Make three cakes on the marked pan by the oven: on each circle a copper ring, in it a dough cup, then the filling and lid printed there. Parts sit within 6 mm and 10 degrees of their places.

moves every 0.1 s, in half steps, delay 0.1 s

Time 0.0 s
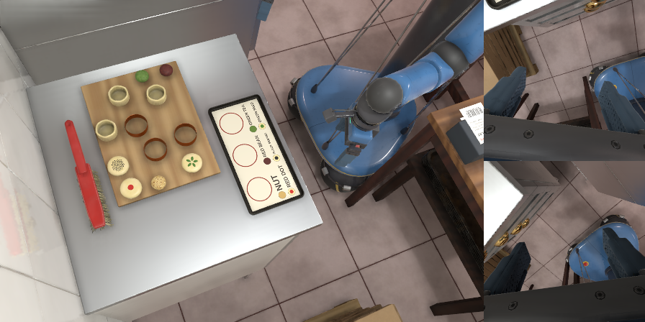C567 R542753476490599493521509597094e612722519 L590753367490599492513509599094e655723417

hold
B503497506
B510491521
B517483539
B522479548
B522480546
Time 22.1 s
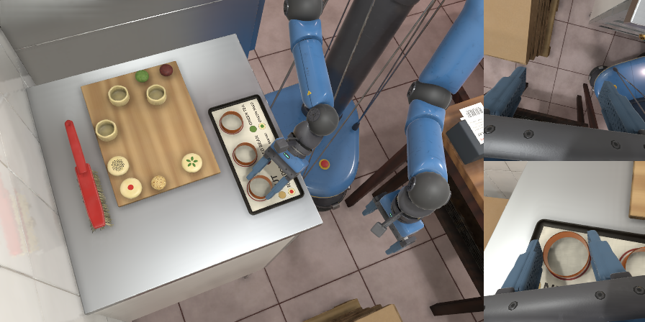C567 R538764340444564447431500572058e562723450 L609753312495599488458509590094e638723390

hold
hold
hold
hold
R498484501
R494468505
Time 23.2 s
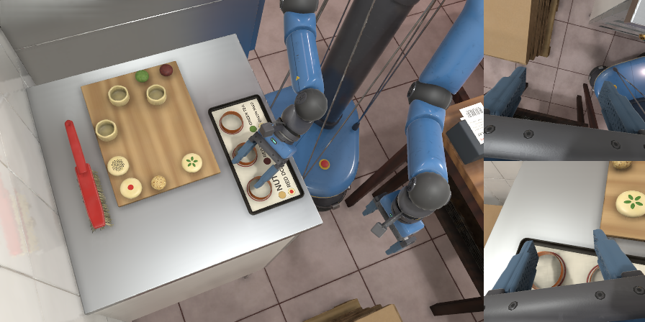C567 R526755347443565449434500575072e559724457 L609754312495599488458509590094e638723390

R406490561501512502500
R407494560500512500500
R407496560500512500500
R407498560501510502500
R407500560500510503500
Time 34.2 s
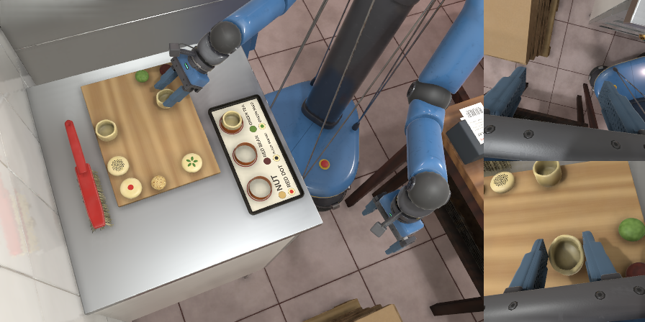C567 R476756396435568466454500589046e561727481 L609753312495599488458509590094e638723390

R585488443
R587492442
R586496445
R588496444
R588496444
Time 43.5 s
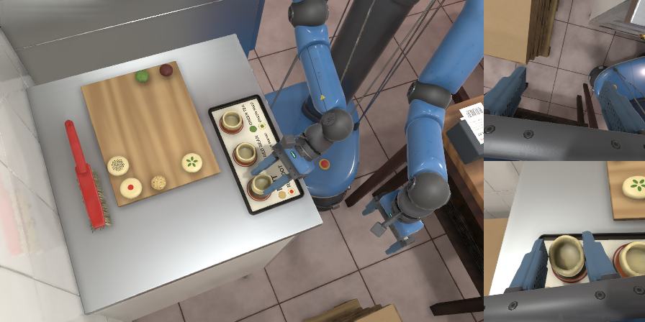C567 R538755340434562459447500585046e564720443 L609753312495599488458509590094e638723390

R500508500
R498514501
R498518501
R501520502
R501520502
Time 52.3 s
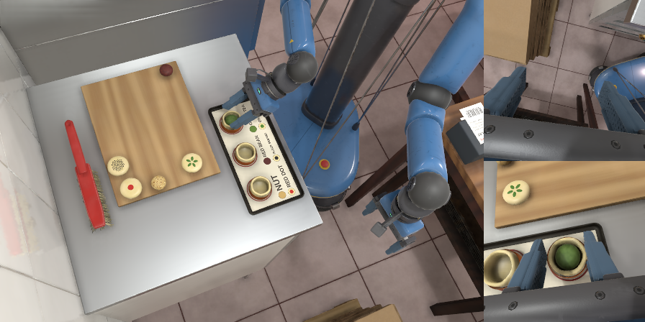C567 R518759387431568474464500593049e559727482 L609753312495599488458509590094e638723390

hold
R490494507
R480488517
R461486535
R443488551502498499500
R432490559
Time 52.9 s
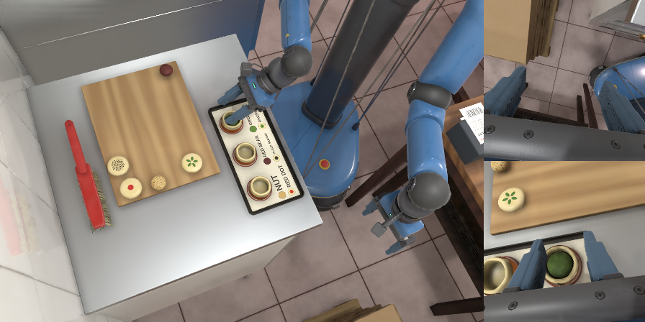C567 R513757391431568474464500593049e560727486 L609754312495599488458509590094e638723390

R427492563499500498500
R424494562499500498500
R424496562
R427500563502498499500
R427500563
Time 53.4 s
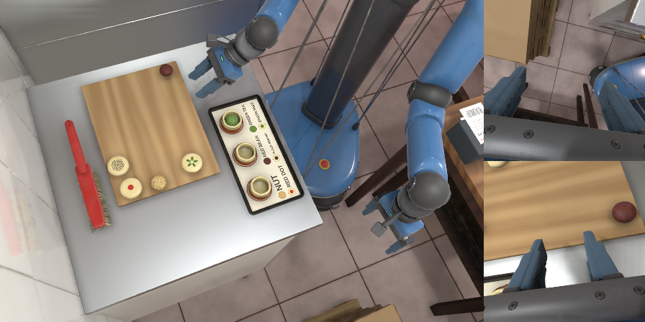C567 R493756408433569473463501593049e567725495 L609753312495599488458509590094e638723390

R429502561
R434502555
R452502539
R471500524
R487500512502500499500
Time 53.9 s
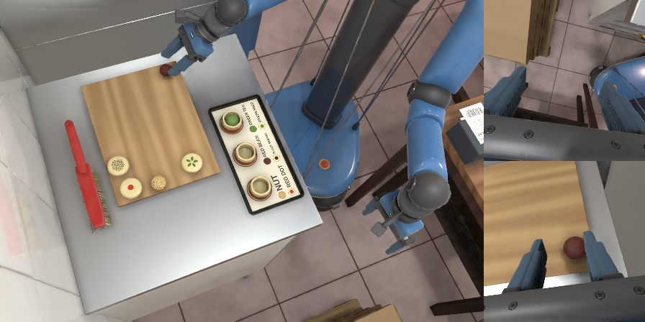C567 R475756422434570472462501593049e574725491 L609753312495599488458509590094e638723390

hold
R500500500
hold
hold
R496506498
R493514498
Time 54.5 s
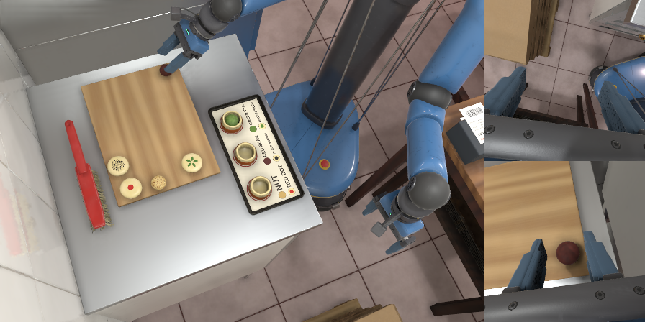C567 R474756424434570473462500592049e574725490 L609753312495599488458509590094e638723390

R492526496
R494532495
R496526498
R500518500
hold
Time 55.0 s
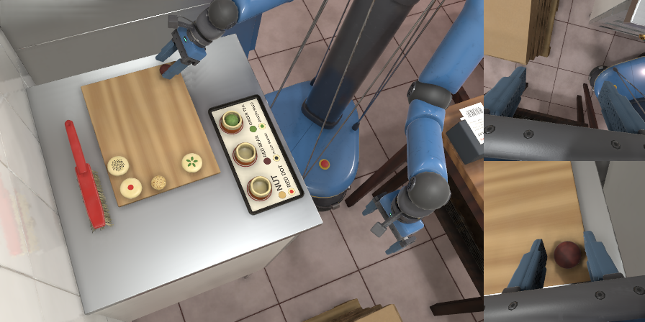C567 R472763423434570473462500593049e573725489 L609753312495599488458509590094e638723390

hold
R500500500
R500500500501500502483
hold
hold
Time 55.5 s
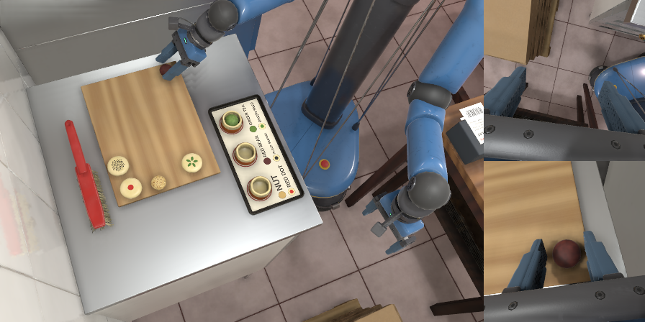C567 R472764423434570473462500593049e573725489 L609753312495599488458509590094e638723390

hold
hold
hold
hold
hold
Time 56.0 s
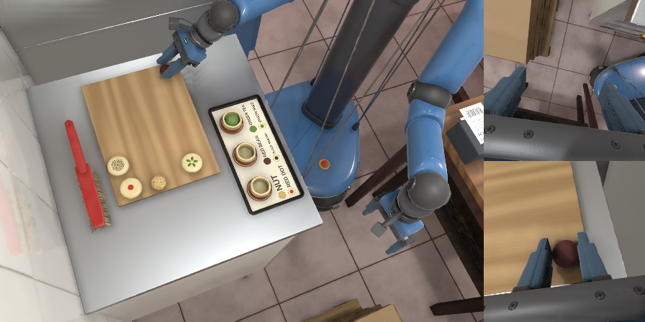C567 R472764423434570473462500593034e573725489 L609753312495599488458509590094e638723390

R505490494
R514480485
R533476465
R553478445
R564480432
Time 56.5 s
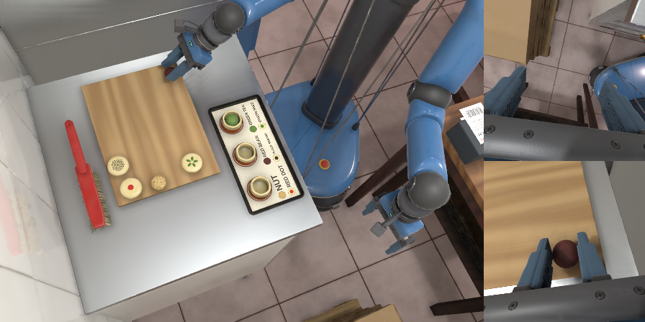C567 R477760417433570473462499593034e572725490 L609753312495599488458509590094e638723390

R567484427499498498500
R569486425
R569490425
R569492425500498500500
R569492425
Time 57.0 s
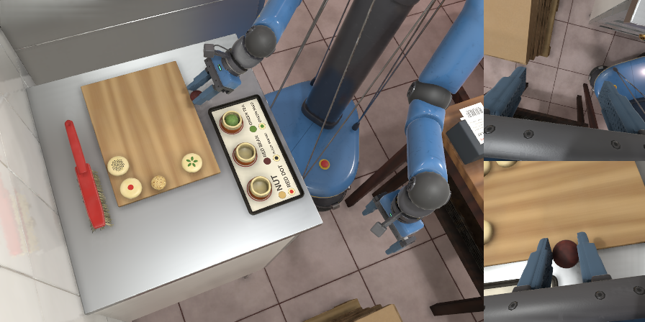C567 R496756397434570473462500592034e563726489 L609753312495599488458509590094e638723390

R569494425
R569494425
R569496425499498498500
R570498427
R567502429
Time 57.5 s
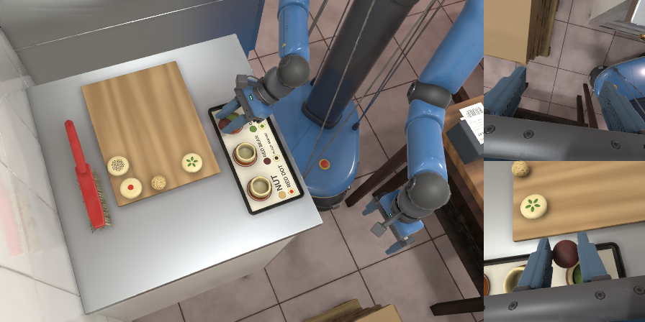C567 R515755377434570472461500592034e559727474 L609753312495599488458509590094e638723390

R561504434
R545508453500498500500
R527510472
R512506489
hold
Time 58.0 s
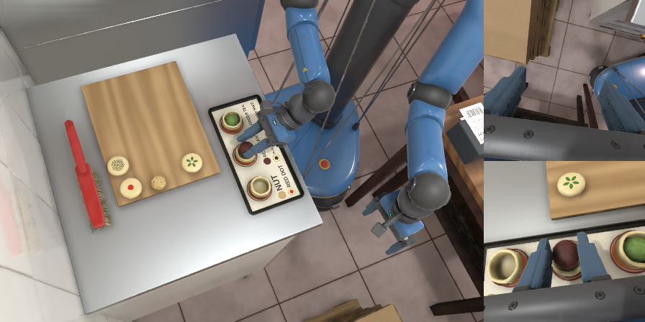C567 R528756363434569471460500592034e560725460 L609754312495599488458509590094e638723390

hold
hold
R500506500
R500512500
R498514501
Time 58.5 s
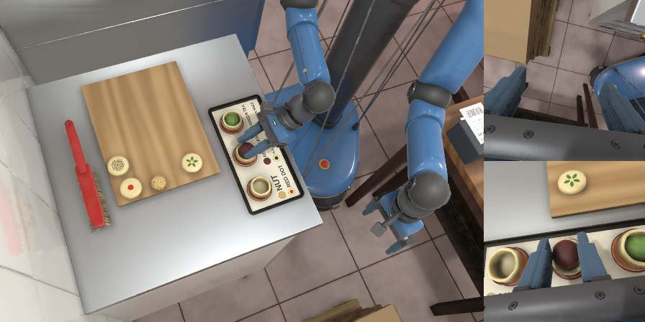C567 R528757364434570471460500592034e561725460 L609753312495599488458509590094e638723390

R498512501500500500515
R500506500
hold
hold
hold
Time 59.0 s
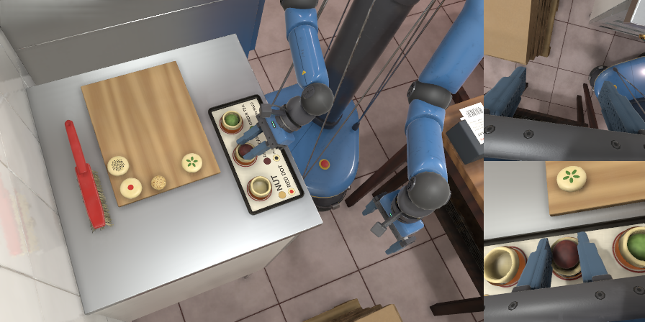C567 R528759364434570471460500592042e560725460 L609753312495599488458509590094e638723390

hold
hold
hold
R490494497500498500500
R476488491500494500500
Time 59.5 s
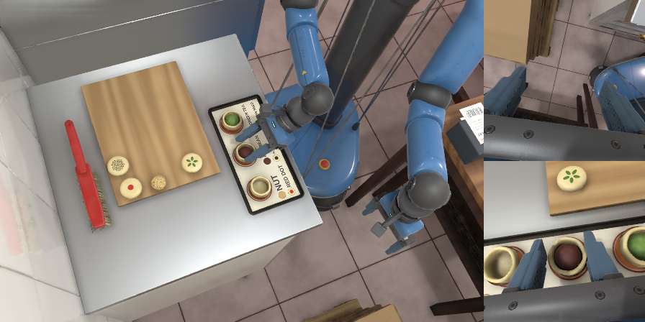C567 R527759363434570471460500591049e560725460 L609753312495599488458509590094e638723390

R453486481498488501500
R430486470498484504500
R418490464498482504500
R412492463498480504500
R409494463496478505500
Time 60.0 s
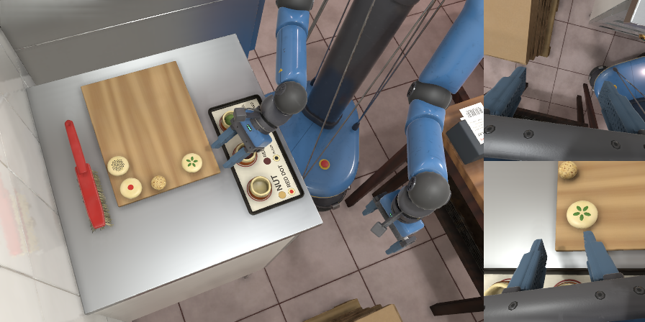C567 R511756356437568462448500585049e557725458 L609753312495599488458509590094e638723390

R412496463496478505500
R412496463495478504500
R412500463495478504500
R416500465496480505500
R423502468498482504500
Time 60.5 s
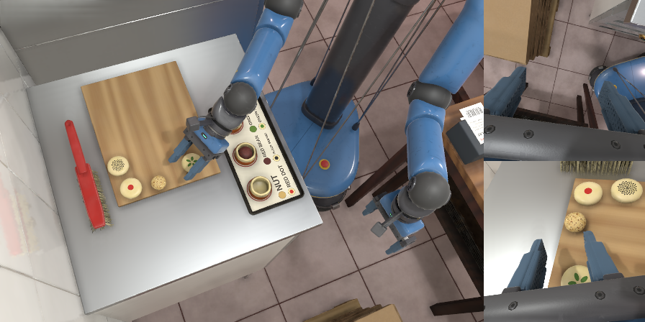C567 R486756346444564447432500573049e549723452 L609753312495599488458509590094e638723390

R445502477497486502500
R466500485498492501500
R485500494498496501500
hold
hold
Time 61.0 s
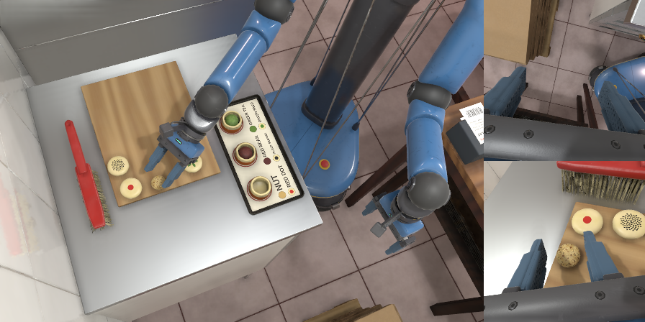C567 R475756341448562441425500566049e543720446 L609754312495599488458509590094e638723390

hold
R499506498
R496514495
R495524494
R495532494
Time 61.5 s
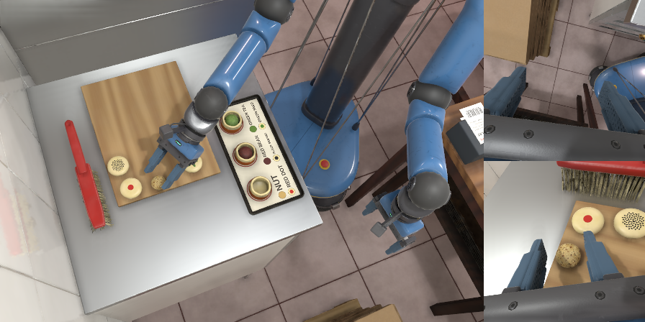C567 R475758340448562441425500566049e542719446 L609753312495599488458509590094e638723390

R498528497
R500518500
R501508502
hold
hold
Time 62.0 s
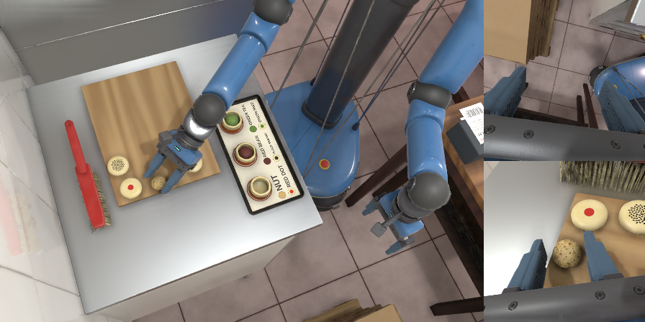C567 R474764340448562441425500566049e542719445 L609753312495599488458509590094e638723390

R500500500502500499484
hold
R498498501500500500500
hold
hold
hold
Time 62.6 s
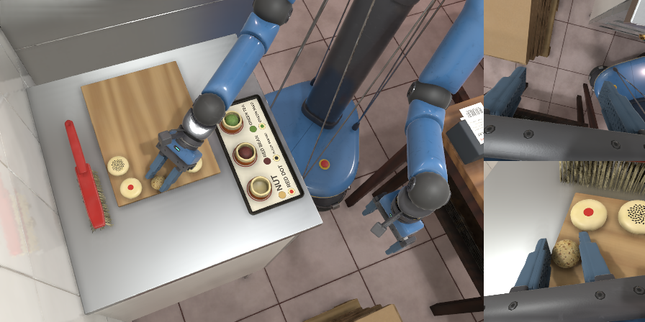C567 R474764340448562441425500566036e542719445 L609753312495599488458509590094e638723390

hold
hold
R510488500
R524476499
R556474501
R586474501
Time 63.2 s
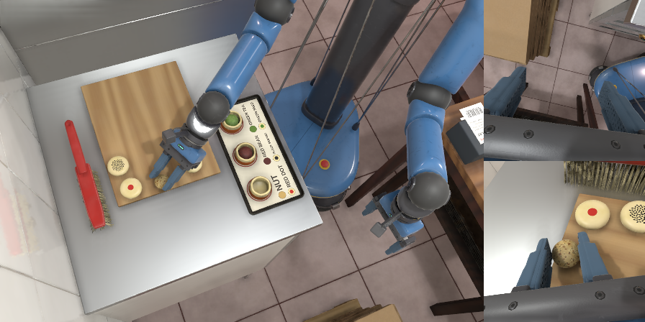C567 R478760340448562441425500566035e543719446 L609754312495599488458509590094e638723390

R603476500500498500500
R607482499
R607488499
R607490499500498500500
R607492499
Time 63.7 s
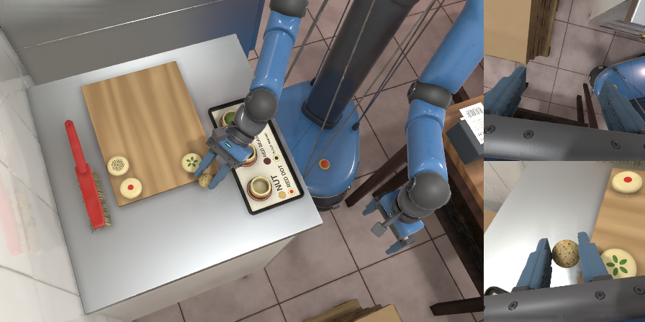C567 R506755340449562441425500566035e553723452 L609753312495599488458509590094e638723390

R607494499
R606498498
R597504499500498500500
R572508499
R543512500
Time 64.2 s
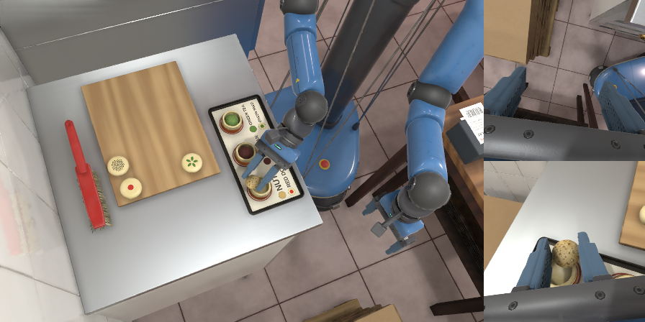C567 R534755340449562440424500565035e560724455 L609753312495599488458509590094e638723390

R517508500
R504502499
hold
hold
R500506500
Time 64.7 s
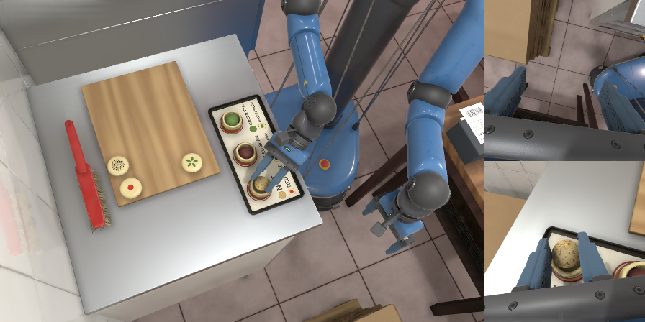C567 R538756340449562440424500565035e561724454 L609753312495599488458509590094e638723390

R500512500
R498512501
R498512501500500500513
hold
hold
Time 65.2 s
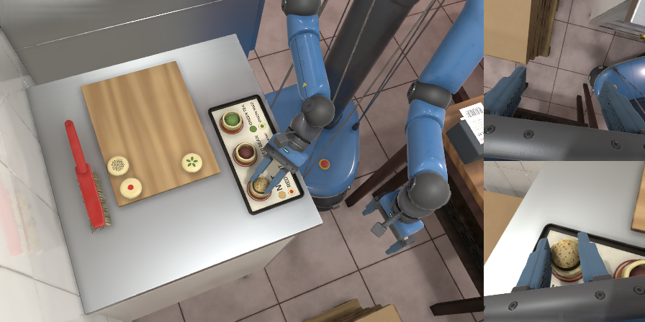C567 R538759340449562440424500565035e561724454 L609753312495599488458509590094e638723390

hold
hold
hold
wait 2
R491494504
R477486510
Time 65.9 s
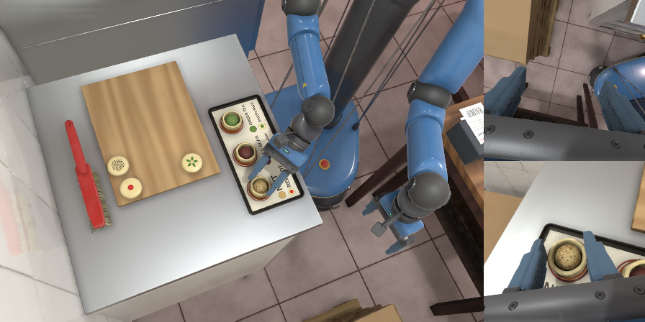C567 R538759340449562440424500565048e561724454 L609753312495599488458509590094e638723390

R453484518500498500500
R432488526502496499516
R417490533
R411494535502498499500
R411496535502498499500
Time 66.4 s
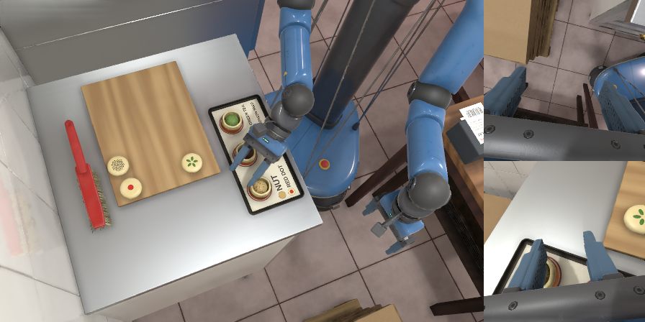C567 R524756345451563440422500563048e558725460 L609753312495599488458509590094e638723390

R411498535502498499500
R416498531502498499500
R423502531502498499500
R442502523
R465502514
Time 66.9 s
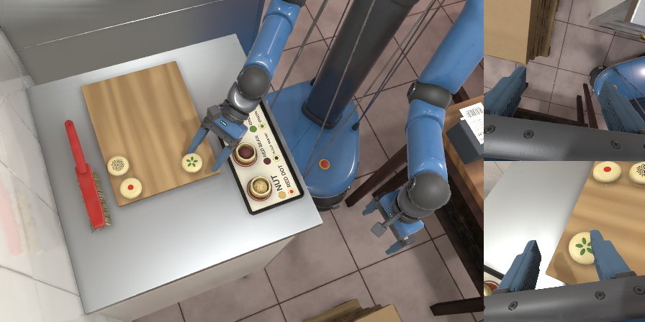C567 R500756354454565439421500561064e554726464 L609753312495599488458509590094e638723390

R485500506
hold
hold
hold
R498508497
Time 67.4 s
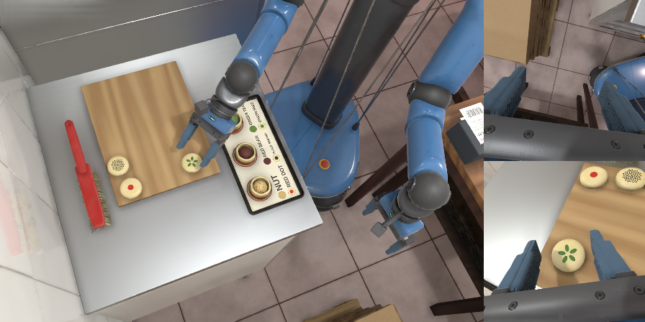C567 R495756356454565439421500561064e554726465 L609753312495599488458509590094e638723390

R495518494
R495530494
R495536494
R498532497
R500520500
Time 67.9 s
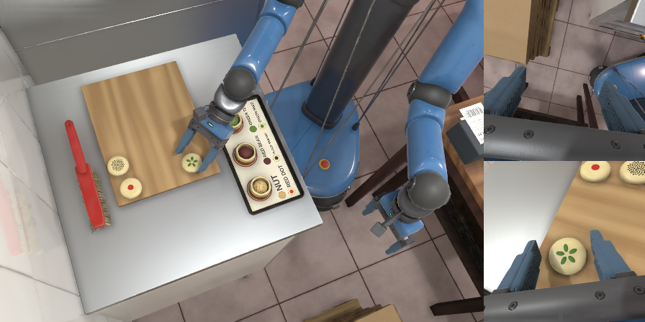C567 R494762355453565440421500561064e553726464 L609753312495599488458509590094e638723390

R500508500
R500502500
hold
R501500502502500499481
hold
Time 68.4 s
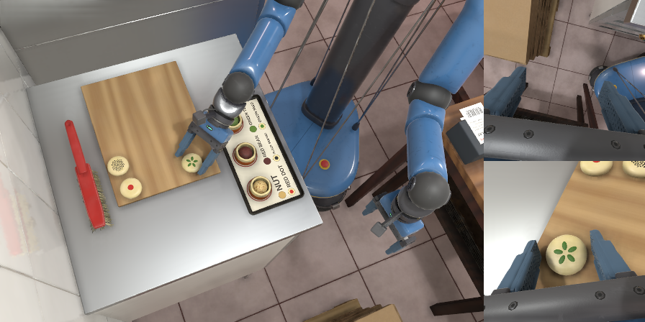C567 R494765354453565440421500561064e553725463 L609753312495599488458509590094e638723390

hold
hold
hold
hold
hold
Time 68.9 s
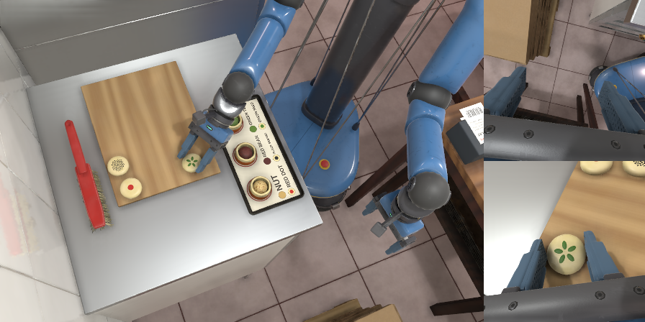C567 R494765355454565440421500561049e553725463 L609753312495599488458509590094e638723390

hold
hold
R502488503
R508478511500504500500
R526474531500514500500
R540474553501524502500
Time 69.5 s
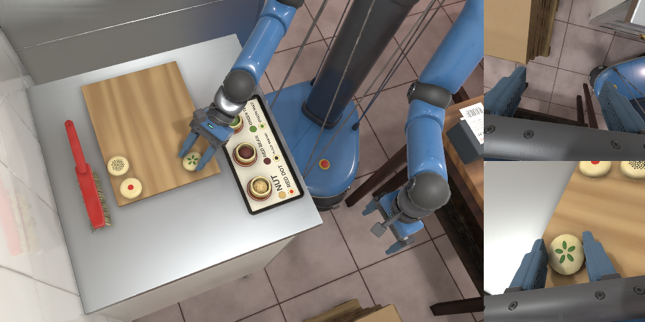C567 R495763356453565440422500562046e553726464 L609754312495599488458509590094e638723390

R547476565498530501500
R552480569498532501500
R553484570500532500500
R550488570500532500500
R548494567500532500500
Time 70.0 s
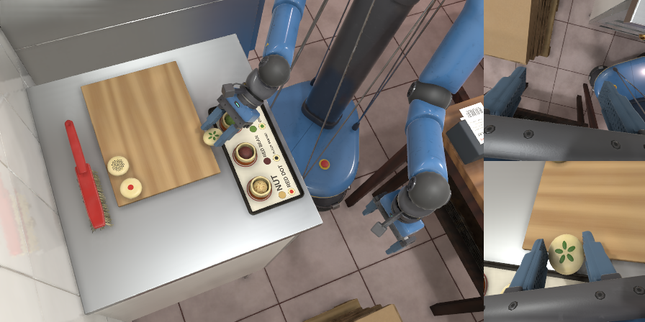C567 R508757373439565455441500581046e559727477 L609753312495599488458509590094e638723390

R545498559500528500500
R534500545500520500500
R520502527500514500500
R508504514
hold
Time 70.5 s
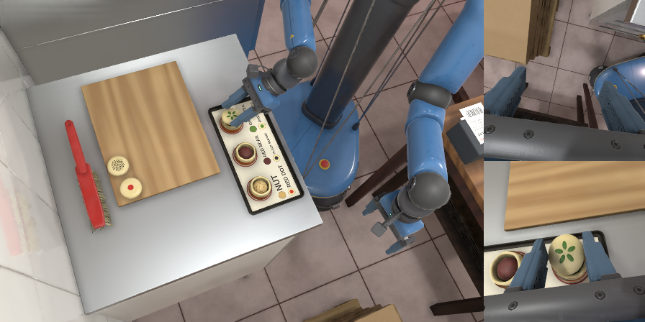C567 R518756386430565469460501592046e559727484 L609753312495599488458509590094e638723390

hold
hold
R502506499
R502512499
R499512498502500499500
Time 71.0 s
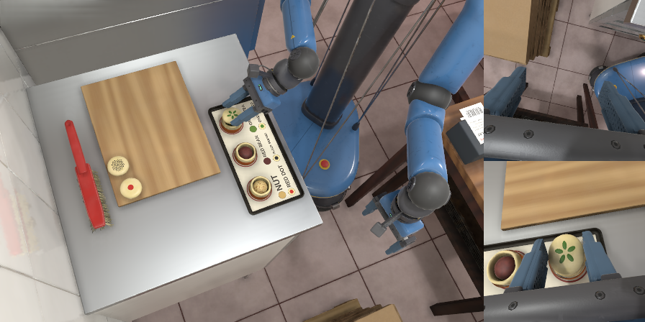C567 R518757387430565470461500592046e559727484 L609753312495599488458509590094e638723390

R500512500503500500519
hold
hold
hold
hold
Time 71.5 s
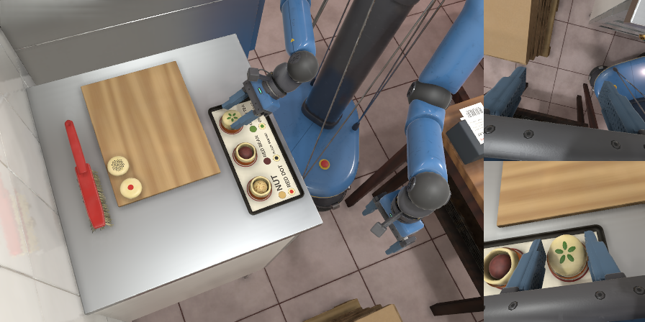C567 R518759387430565471461499592058e559727484 L609753312495599488458509590094e638723390

hold
hold
hold
R487494492500502500500
R469488486498504501500
R444486472498508501500
